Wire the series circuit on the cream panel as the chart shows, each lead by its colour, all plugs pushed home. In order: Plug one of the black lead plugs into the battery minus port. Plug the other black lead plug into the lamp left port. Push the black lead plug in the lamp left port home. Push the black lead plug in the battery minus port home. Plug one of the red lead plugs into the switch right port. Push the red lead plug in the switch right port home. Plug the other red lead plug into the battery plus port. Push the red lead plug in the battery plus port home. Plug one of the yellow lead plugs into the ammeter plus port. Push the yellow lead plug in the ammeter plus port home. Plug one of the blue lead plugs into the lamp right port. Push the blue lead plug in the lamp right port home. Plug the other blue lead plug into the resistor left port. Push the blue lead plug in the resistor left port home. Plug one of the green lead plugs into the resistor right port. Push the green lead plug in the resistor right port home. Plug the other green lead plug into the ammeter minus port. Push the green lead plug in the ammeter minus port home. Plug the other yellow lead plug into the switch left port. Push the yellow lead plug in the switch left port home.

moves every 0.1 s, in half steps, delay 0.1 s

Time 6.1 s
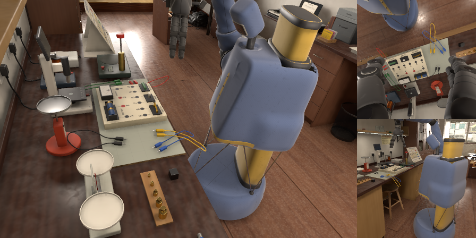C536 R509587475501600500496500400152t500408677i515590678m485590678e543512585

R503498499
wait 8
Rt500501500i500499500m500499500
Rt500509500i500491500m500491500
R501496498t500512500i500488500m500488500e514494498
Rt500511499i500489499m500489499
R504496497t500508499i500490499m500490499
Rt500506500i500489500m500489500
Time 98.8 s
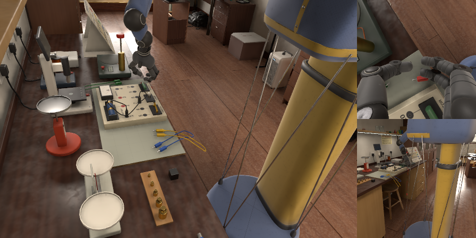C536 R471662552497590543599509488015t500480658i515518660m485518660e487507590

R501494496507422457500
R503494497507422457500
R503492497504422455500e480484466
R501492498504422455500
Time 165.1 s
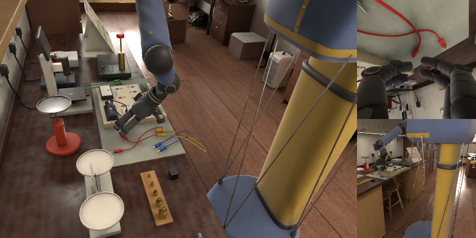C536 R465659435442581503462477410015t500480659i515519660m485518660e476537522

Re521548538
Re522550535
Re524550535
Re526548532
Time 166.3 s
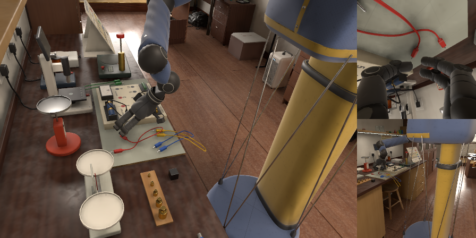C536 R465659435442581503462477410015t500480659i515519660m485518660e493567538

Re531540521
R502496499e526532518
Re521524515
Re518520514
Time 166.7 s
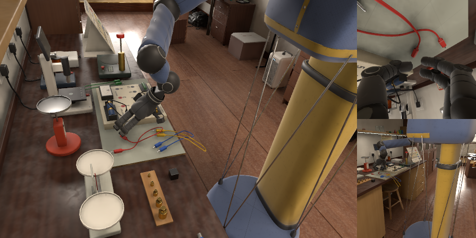C536 R465659436442581503462477410015t500480659i515519660m485518660e499575540

R503496497e525528514
Re533536516
R505496496501500502500e536540517
Re535536513
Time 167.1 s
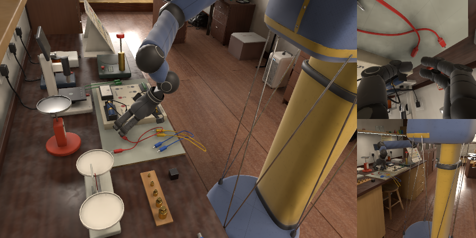C536 R465660435442582503462477410015t500480659i515519660m485518660e506583542

R504494499e531528514
Re527524515
Re523518516
Re519516516
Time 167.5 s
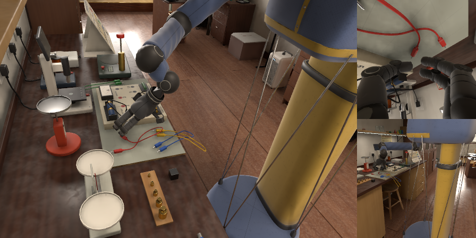C536 R465660436442581503462477410015t500480659i515519660m485518660e514591543

R503494497e512510520
Re510506520
Re508502521
Re503498520
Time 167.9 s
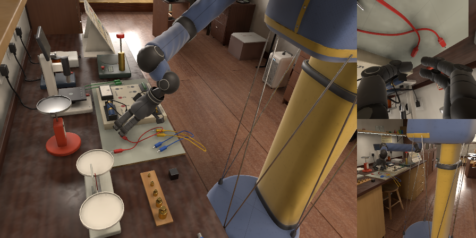C536 R465660436442581504462477410015t500480659i515519660m485518660e520595545

Re500496521
Re497496518
Re497496518
Re498494521
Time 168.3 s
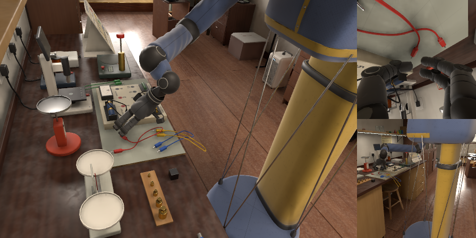C536 R465659435442581503462477410015t500480659i515519660m485518660e523597548

R504494499e496496522
Re495494520
Re497496518
Re497494519
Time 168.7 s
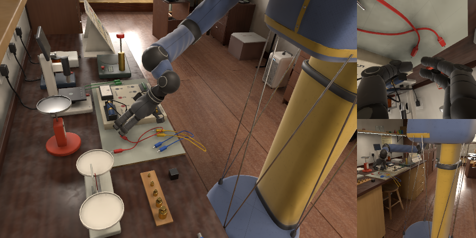C536 R465659436442581504462477410015t500480659i515519660m485518660e526598550

Re495492520
Re498494523
Re505498526
Re510500528
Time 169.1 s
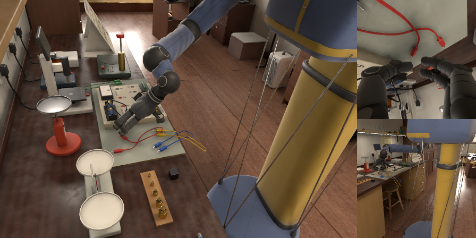C536 R465659435442581503463476410015t500480659i515519660m485518660e525598551

Re513502532
Re518504536
Re523506539
hold
Re515500537
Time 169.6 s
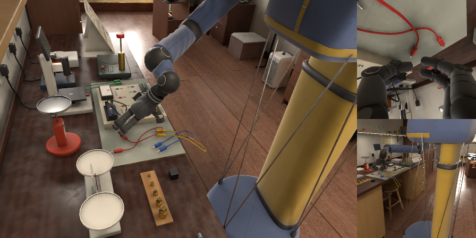C536 R465659435442582504462477410015t500480659i515519660m485518660e530600554

Re493488527
Re489488522
Re500494523
R501500498500512500500e519514503
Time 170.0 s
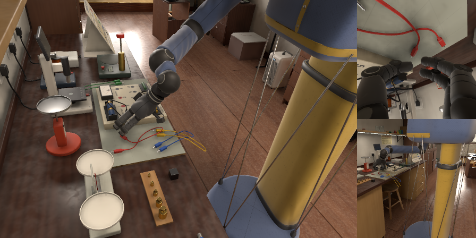C536 R465659435442581503462477410015t500480659i515519660m485518660e529598555

R501508496499536496500
R505518495501558496500
R506518490502566499500
R502518491505566503500
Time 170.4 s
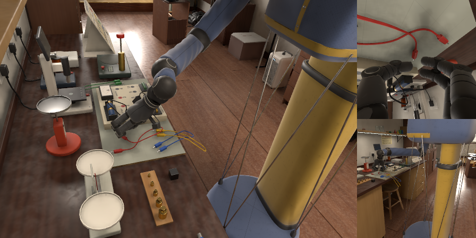C536 R465662435448583523434478428015t500480659i515519660m485518660e537607543

R499522496506562507500
R498522499506548507500
R495520504504524505500
R499518504t500504500i500496500m500495500
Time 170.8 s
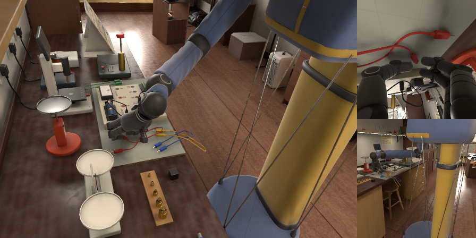C536 R465667435456580541415478453015t500480659i515519660m485518660e535608531

hold
R502500499t500504500i500496500m500495500
Rt500504500i500496500m500495500
Ri500496500m500495500
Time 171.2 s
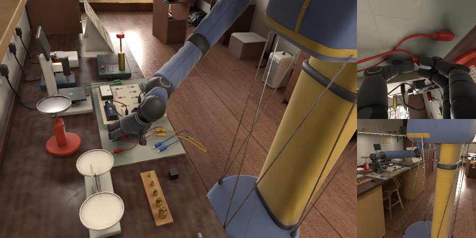C536 R465668436456580541415477452005t500485659i515514660m485512660e534607531

Rt500504500i500496500m500495500
Rt500501498i500498499m500499499
Rt500507495i500493496m500496497
Rt500513491i500488493m500492494
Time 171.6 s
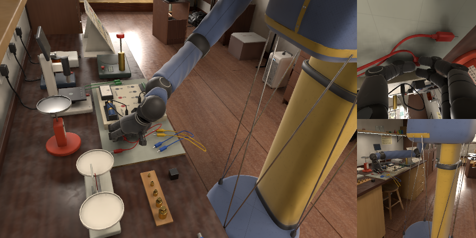C536 R464668436456580541415477452002t500486658i515514661m485508659e534607531

Rt500515490i500486492m500490494
R502494499t500515491i500484491m500492496
R502486499i500482490
R502478499i500481490m500495498
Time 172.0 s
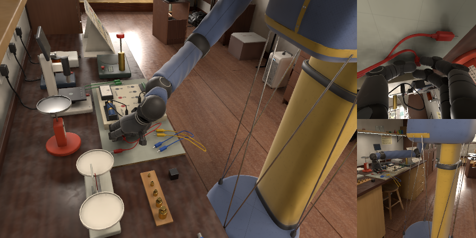C536 R464667436456580541415477452000t500488658i515515661m485501655e535607531

R502470499t500515491i500481489
R502462499
R503454497
R503460497i500479488m500494497
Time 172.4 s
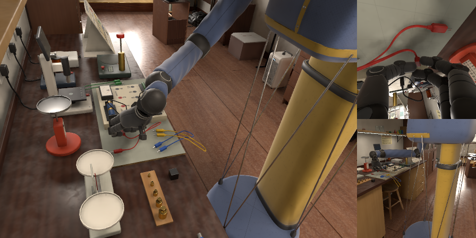C536 R464660436456580541415477452000t500489658i515516662m485501656e535608531

R502476499
hold
hold
hold
hold
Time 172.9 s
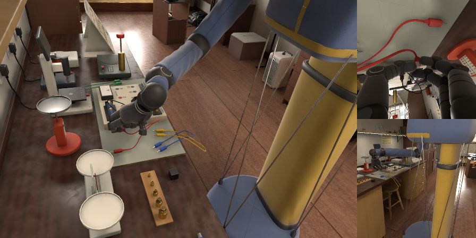C536 R464658436456580541415477452000t500489659i515515662m485500656e535608531

hold
R505472503500486500500
R507448510500470500500
R513432523500450500500e516498579
R518430534502434499500e527498607
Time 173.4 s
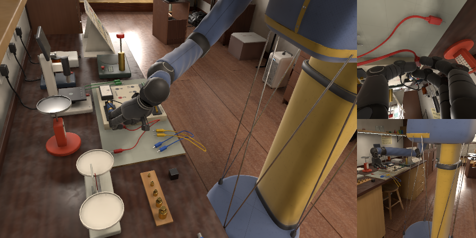C536 R465651437451580534423477441000t500489659i515515662m485500656e536607540

R522438550502424501500e541492632
R529452558501422502500
R532466564501426502500
R530474564500430500500t500515491i500478487
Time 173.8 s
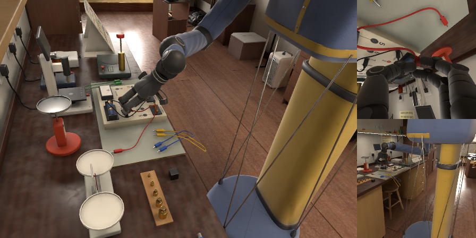C536 R469640447440580504464478409000t500489659i515515662m485500656e546605568

R527480559500440500500
R526484551500454500500
R518488535501472502500
hold
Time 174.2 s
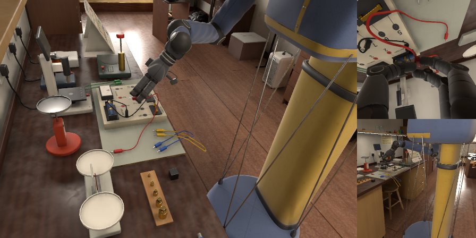C536 R475636458443580481501477403000t500489659i515515662m485500657e565606582

hold
R501500498
hold
hold
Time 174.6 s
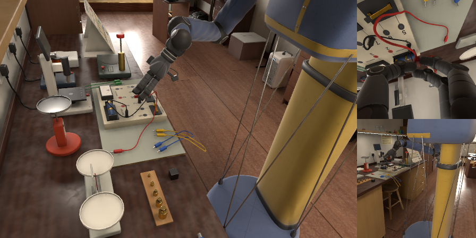C536 R475636459443580479503477403000t500489659i515515662m485500657e565606583

hold
R504498501
hold
Ri500477486m500494496
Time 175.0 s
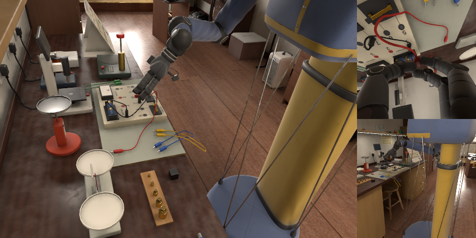C536 R475636460443580480503477403000t500489659i515515662m485500657e565605584

hold
hold
Re498500499
Re483488507
Re467476515
